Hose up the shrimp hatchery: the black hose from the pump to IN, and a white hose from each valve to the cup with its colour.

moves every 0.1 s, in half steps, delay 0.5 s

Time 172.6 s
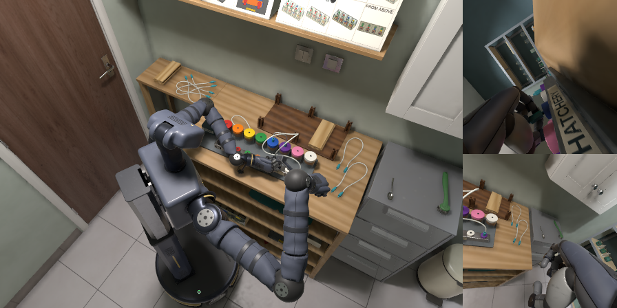C555 R564745382500600500585500552015t517526607i517568608m506544574r490540566l479539559e537742303 L551817466583515554445502583000t516458607i519450609m506454561r490457556l478458551e457778522

L498514497500500500500t506477481i506521479m500501503r500500501
L499502498t503491491i502508490m500501505r500502504l501502503
L497492492499500503500t502506499i499491498m500501508r500502507l501502506e507488500
L491486484500500507500t501512501i498486499m500502508r500502508l501502507
L490486482t501512502i498487499m500501508
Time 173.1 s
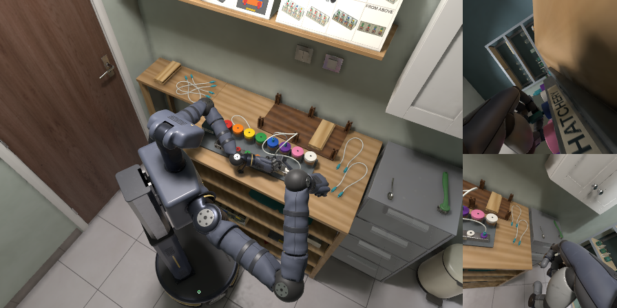C555 R564745382500600500585500552015t517526607i517568608m506544574r490540566l479539559e537742303 L551817466583515554445502583000t516458607i519450609m506454561r490457556l478458551e457778522

Lt501510502i499492499m500500505r500501503
L499498498t500503499i499498500m500500503l500500501
Lt500499499i500501500m500500502r500500501
Lm500500502
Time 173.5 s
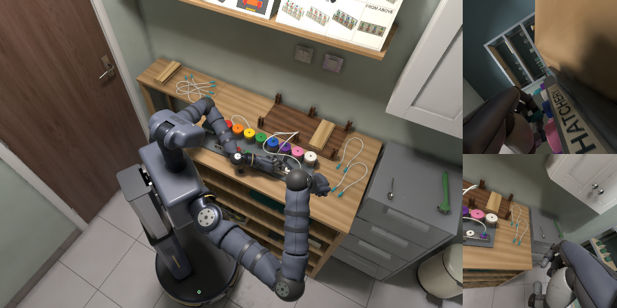C555 R565745383500600500585500552015t517526607i517568608m506544574r490540566l479539559e537742303 L551815464582517554445500583004t517467607i518439608m506456569r490459564l479461558e459776522

hold
Lm500500501
Lt500496499i501505500
hold
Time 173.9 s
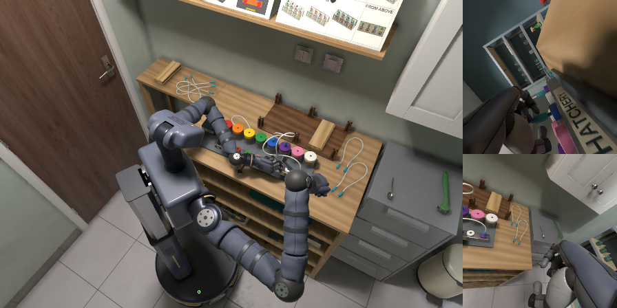C555 R564745382500600500585500552015t517526607i517568608m506544574r490540566l479539559e537742303 L550815464582517555445500583011t518472607i517435608m506456573r490460566l479461559e459776522

Lt500496500i501505500
Li500505500
Lt500502500i500501500
Lt501491495i502510494m500500499r500500498l500500499
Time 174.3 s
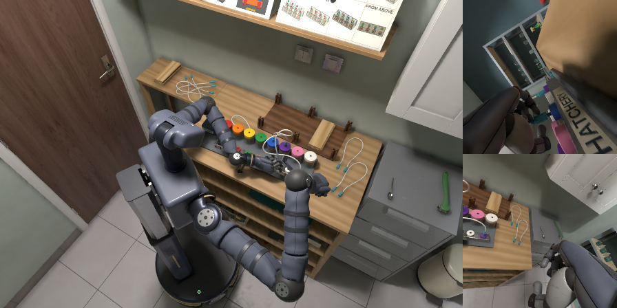C555 R564745382500600500585500552015t517526607i517568608m506544574r490540566l479539559e537742303 L550815464582517555445500583006t518468606i518438608m506456574r490460566l479461559e459776522

Lt502481488i504518487m500500497r500500497l500500497
Lt503475484i505522483r500500497l501500497
Lt503477485m500500497r500500497
L497502499t503476484i505523483m500500497r500500497l501499498
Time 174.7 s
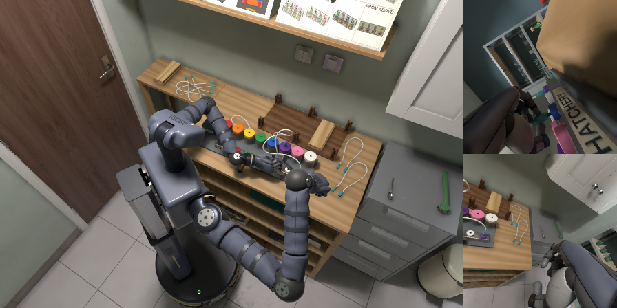C555 R564745382500600500585500552015t517526607i517568608m506544574r490540566l479539559e537742303 L551815464582517555445500583004t518467607i518441608m506456574r490460566l479461559e459776522

L497510499i505523484m500500497r500500497l500500498
L499522503t503477486m500500497r500500497l500500498
L498526504t504478486i505524482m500500497r500500497l500500498
L498524504t505477485i506525481m500500497l500499498
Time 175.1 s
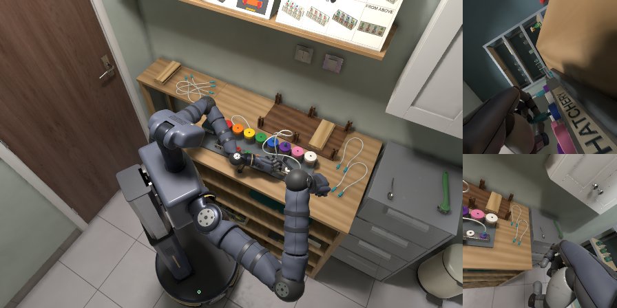C555 R564745382500600500585500552015t517526607i517568608m506544574r490540566l479539559e537742303 L551815464582517555445500583000t518464605i519443606m507456570r490460563l479461557e459776522

L497526507
L497528507i506526480m500500498r500499498l500499498
L498530508
L496532505
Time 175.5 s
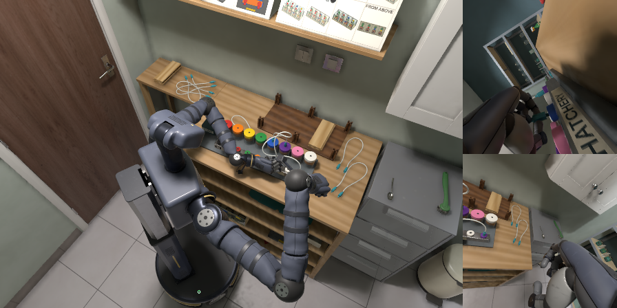C555 R564745382500600500585500552015t517526607i517568608m506544574r490540566l479539559e537742303 L551816464582516554445501583000t515462603i519442608m507455565r490460559l479460553e459777522

L494530502t508478487i507526478r499499499l500499499
hold
Lt507477485i506524477r500498499
Lt507476484
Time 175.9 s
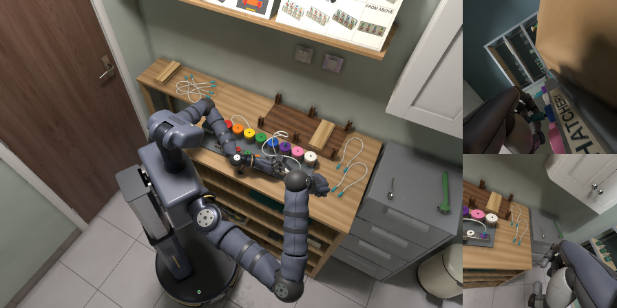C555 R564745382500600500585500552015t517526607i517568608m506544574r490540566l479539559e537742303 L552817465582516555444501583000t514460602i519445609m507454562r490459557l478459551e458778522

Li506524477m500501501
L492520498501500502500t507479487i505520481m500501502r500500501l500501501
L497506499t505492497i502507491m500502506r499500503
L494494495t503507501i499491497m500502508r500501506l501503505
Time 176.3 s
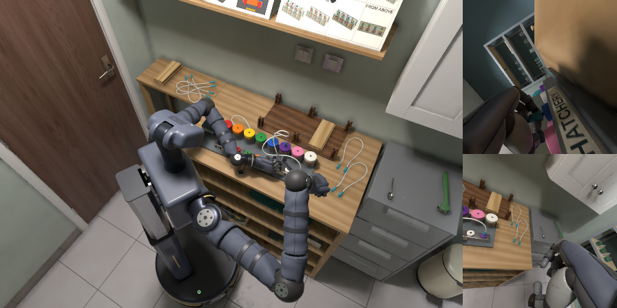C555 R564745382500600500585500552015t517526607i517568608m506544574r490540566l479539559e537742303 L552817465582516555444502583000t514459603i519449609m507454561r490458556l478458551e458778522

L483486485502500503500t502512501i498486498m500502508r500502505l501502508e506488501
L480482482t502514501i498487497m500501508r500501504e507486500
L490490490t501510501i499492498
Lt501503500i500498500m500500505r500500502
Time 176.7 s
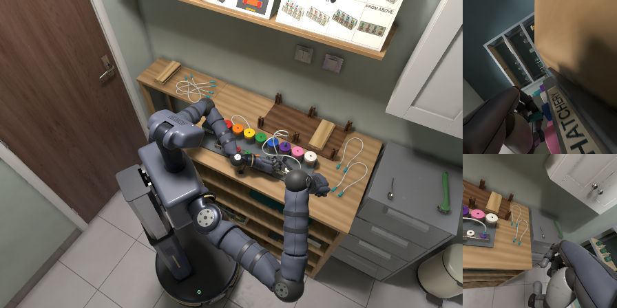C555 R564745382500600500585500552015t517526607i517568608m506544574r490540566l479539559e537742303 L552817466582517555444501583000t515459606i519448610m507455563r490457558l478459552e458778522

Lt500499500i500502501r500500502
L502500503
Lt499498500r500501501
Lr500501501
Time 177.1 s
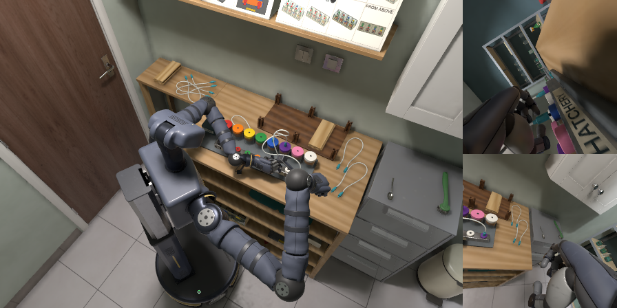C555 R564745382500600500585500552015t517526607i517568608m506544574r490540566l479539559e537742303 L549814463582517555444500583014t518473607i517433607m507456571r490459563l479461559e459776522

hold
Lt500496500i501505500r500500501
L497500499
Lt500496500i500505500
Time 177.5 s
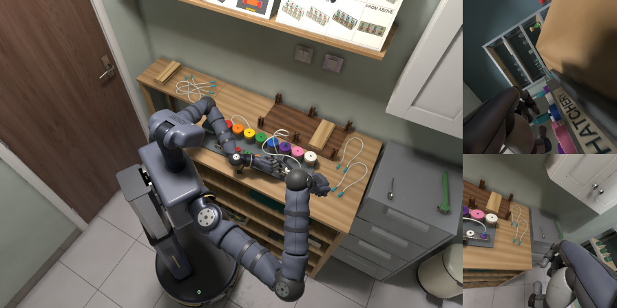C555 R564745382500600500585500552015t517526607i517568608m506544574r490540566l479539559e537742303 L550815464582517555444500583011t518472607i517435608m507456574r490459565l479461559e459776522

L497500499i500505500
L497500499t500498500i500505500
Lt501497497i501505497m500500499
Lt502486491i503514490m500500497r500500497l500500498
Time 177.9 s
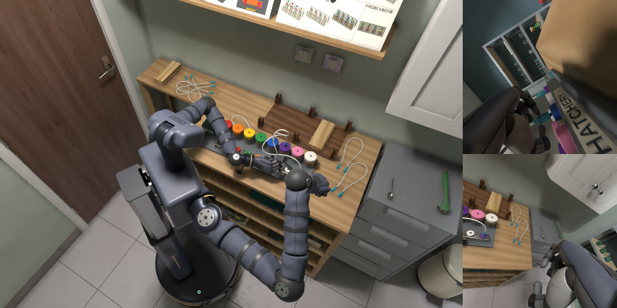C555 R564745382500600500585500552015t517526607i517568608m506544574r490540566l479539559e537742303 L550814463582517555444500583005t517468607i518439608m507456574r490460566l479461559e459776522

L498502501t503477484i505521483
L498506501t503476484i505523482m500500497r500500497l501500497
L498512504t503475483i505525481m500500497r500500497
L498516504m500500497r500500497l501499498
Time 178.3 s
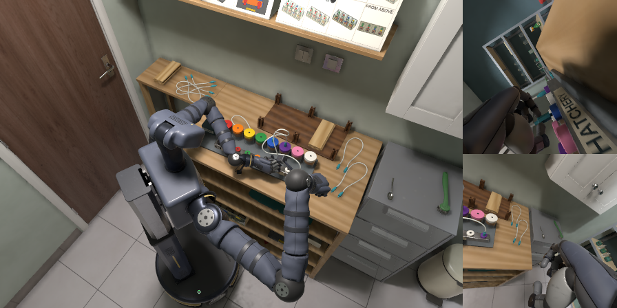C555 R564745382500600500585500552015t517526607i517568608m506544574r490540566l479539559e537742303 L549814463582517555444500583002t518467607i518442609m507456574r490460566l479461559e459776522

L499520506m500500497r500500497l501499498
L499522506i506526480m500500497r500500497l500500498
L499524506m500500497l500500498
L500526507m500500497r500499497l500500498
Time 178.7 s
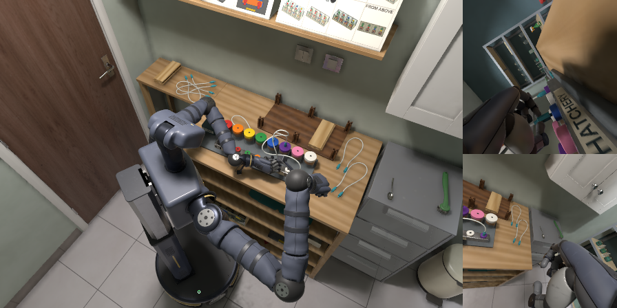C555 R564745382500600500585500552015t517526607i517568608m506544574r490540566l479539559e537742303 L549814463582516555444500583000t518465606i518442608m507456570r490460562l479461556e459777522

L498528508
Lm500499498l500499498
hold
Lm500499498r499499499l500499499
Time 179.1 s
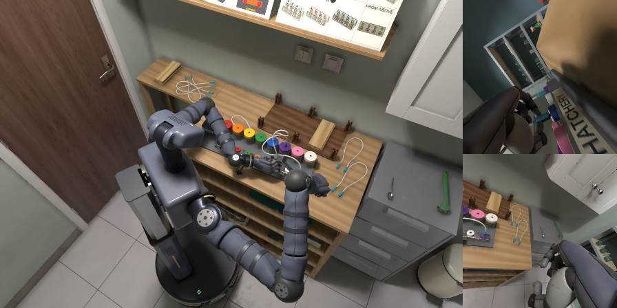C555 R564745382500600500585500552015t517526607i517568608m506544574r490540566l479539559e537742303 L549815463582516555444501583000t515463605i518442608m507456566r490460559l479460554e458778522

hold
hold
L500524510
hold
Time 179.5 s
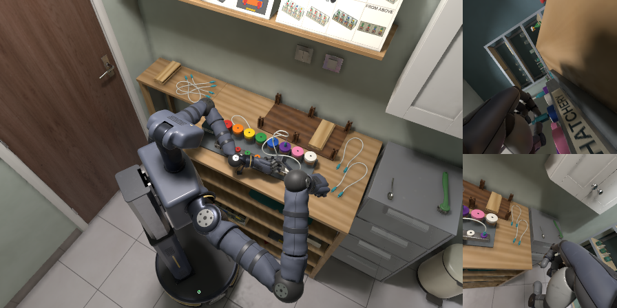C555 R564745382500600500585500552015t517526607i517568608m506544574r490540566l479539559e537742303 L549816463582516555444501583000t514463605i518442609m507455562r490458556l478459551e458778522

L502522510
L504522512
L504522512
L504520512
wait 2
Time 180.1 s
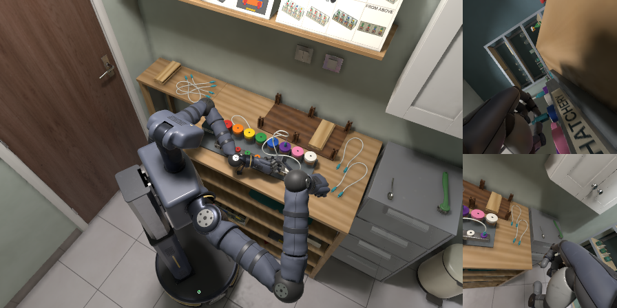C555 R564745382500600500585500552015t517526607i517568608m506544574r490540566l479539559e537742303 L550816463582516555444501583000t514463605i518442609m507455562r490458556l478459551e458778522

hold
hold
L500516510
L500518510
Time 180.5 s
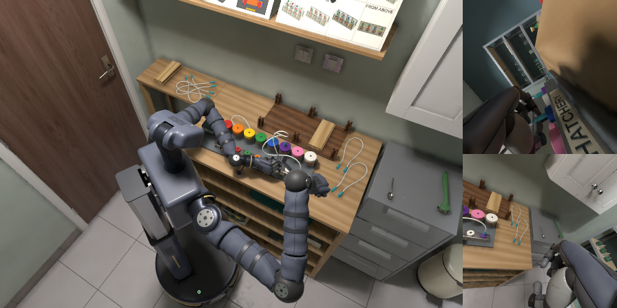C555 R564745382500600500585500552015t517526607i517568608m506544574r490540566l479539559e537742303 L550817464582517555444501583000t515463605i518442608m507455562r490458556l478459551e458778522

L498520508
L498522508
hold
hold
L498510504501500502500t503487492i503515491
